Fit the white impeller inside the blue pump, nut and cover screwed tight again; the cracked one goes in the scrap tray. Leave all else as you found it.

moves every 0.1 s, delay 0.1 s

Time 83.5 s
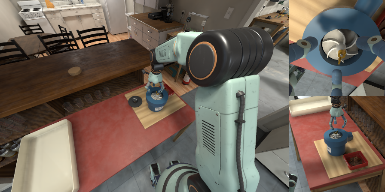C551 R513629369500600500579500561064t500460646i535520646m465520646e534529295

R467502507500450500500
R467502507500450501500
R467502508501450501500
R467503507501450501500
R468506507500450500500
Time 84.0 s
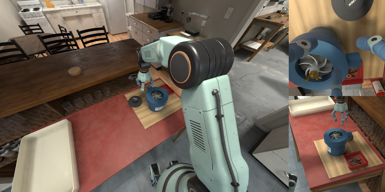C551 R494630373500600500497500600064t500460646i535520646m465520646e525535299

R469510507500450500500
R473517506501450500500
R478524505501452501500
R486529504500463501500
R491532502500475500500
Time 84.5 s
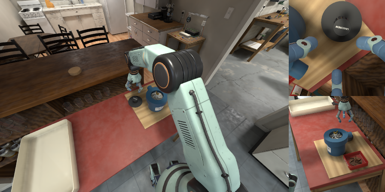C551 R480639377500600500419500559064t500460646i535520646m465520646e517546306

R496535501501486500500
R499535500
R500529500
R500521500
R500511500
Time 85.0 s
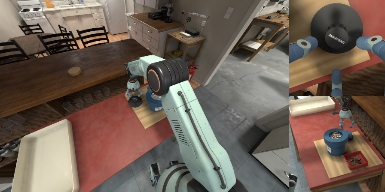C551 R479655377500600500410500544064t500460646i535520646m465520646e515552309

hold
hold
hold
R500509501
R500519501
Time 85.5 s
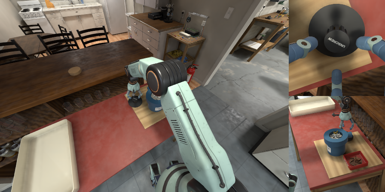C551 R478658377500600501410500544064t500460646i535520646m465520646e515553310

R500527501
R500530500
R500525500
R500518500
R500508500
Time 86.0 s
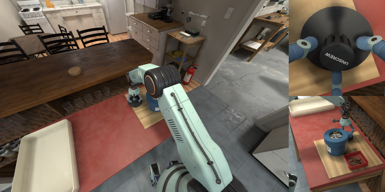C551 R479672377500600500410500544064t500460646i535520646m465520646e513560313

R500503500
hold
hold
Rt500504500i496498500m504498500
hold
Rt500504500i496498500m504498500
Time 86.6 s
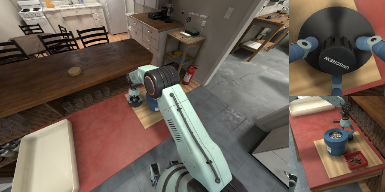C551 R479673377500600500410500544061t500462646i533519646m467519646e513562314

Rt500504500i496497500m504498500
Rt500504500i496497500m504498500
Rt500504500i496498500m504498500
Rt500504500i496498500m504498500
Rt500504500i501500500m504498500
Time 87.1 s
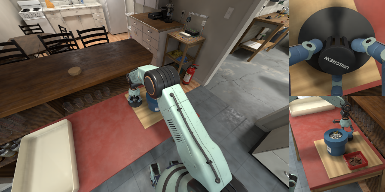C551 R479673377500600500410500544048t500468646i528516647m472516646e513561314

Rt500501500i499499500m501500500
Rt500510497i486492495m512493495
Rt500520492i473485487m524485488
Rt500527488i466481480m532481481
R500498500t500526488i468481481
R500492500i470481482
R500484500
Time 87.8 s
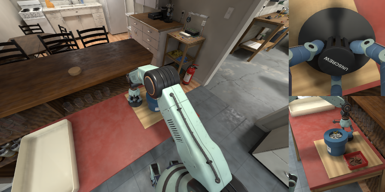C551 R479673377500600500410500544043t500471646i525516646m474514646e513561313

R500473499m533484481
R500463499
R500455500
R500450500
R500449500499498500500
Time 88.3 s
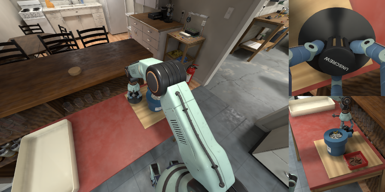C551 R479657377500600501410500544043t500471646i525516646m474515646e515553309

R502448500499494500500
R508450498500482500500
R515453497500469500500
R526462494500457500500
R535473492500450500500
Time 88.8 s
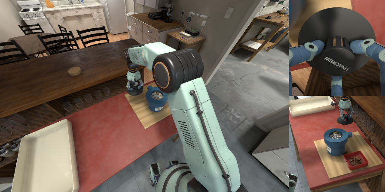C551 R482630377500600500402500520043t500471646i525516646m474515646e520541302

R543485491501447500500i471480482
R548495489501447500500
R550499489500447499500
R549500489500447499500
R547502490500447499500
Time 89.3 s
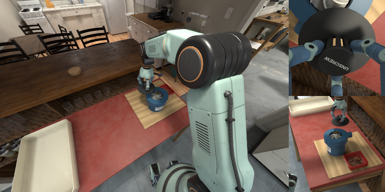C551 R505623371499600500427500431043t500471646i525515646m474515646e532529294

R541504491501451500500
R527508494501463500500
R514511497500475499500
R505508499500488499500
hold
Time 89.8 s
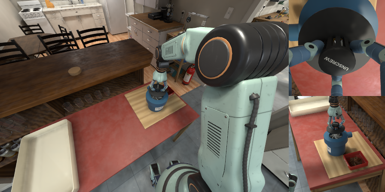C551 R523626367499600500495500400043t500471646i525515646m474515646e539525290

hold
hold
R499507500
R500515500
R500519501
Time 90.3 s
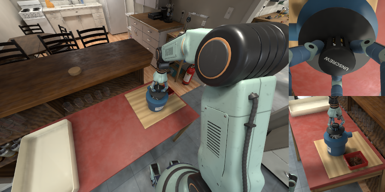C551 R523628367500600500498500400043t500471646i525515646m474515646e539525291

R500518500
R500514500
R500509500500501500500
R500504500500508500500
R500501500500518500500
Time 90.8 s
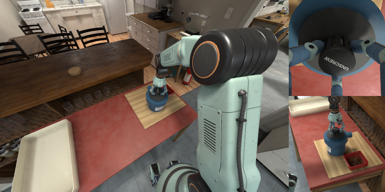C551 R523636367500600500498500400043t500471646i525515646m474515646e538528294

R500500500500534500500
R500500500500547500500
R500501500500553500500
R500501500499554500500
R500500500499555500500
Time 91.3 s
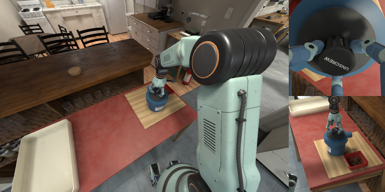C551 R523637367500600500437500423043t500471646i526515646m475515646e538527294

R500500500500555500500
R500501500500555500500
R500501500500554501500
R500500500500555501500
R500500500500555500500
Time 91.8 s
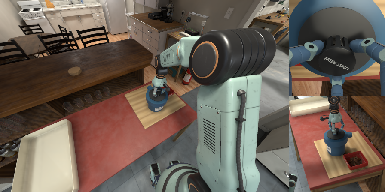C551 R523637367500600500401500514043t500471646i526515646m475515646e538528294

R500501500499554500500
R500501500499554500500
R500500500500555500500
R499500500500554500500
R499501500500554501500
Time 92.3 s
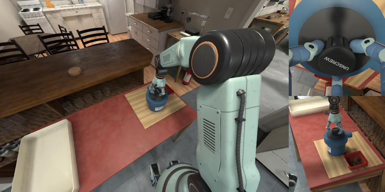C551 R523637367501600500460500592043t500471646i526515646m475515645e538528294

R500501500500554501500
R500500500500554500500
R499500500499555500500
R499501501499555500500
R500501501500554500500
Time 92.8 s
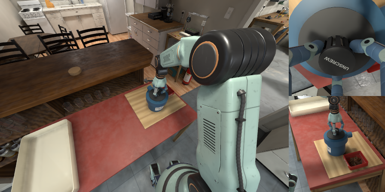C551 R523637367500600500556500583043t500471646i526515646m475515645e538528294

R500500501500555500500
R500500501500555500500i469481482m531483482
R500501501500555500500
R500501501500554500500
R500500501500554501500
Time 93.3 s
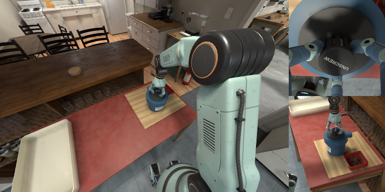C551 R523637367500600500600500496043t500471646i526515646m475515645e538528295

R500500501500555501500
R500501500499555500500
R500501500499551500500
R500500501500531500500
R500500500500512500500
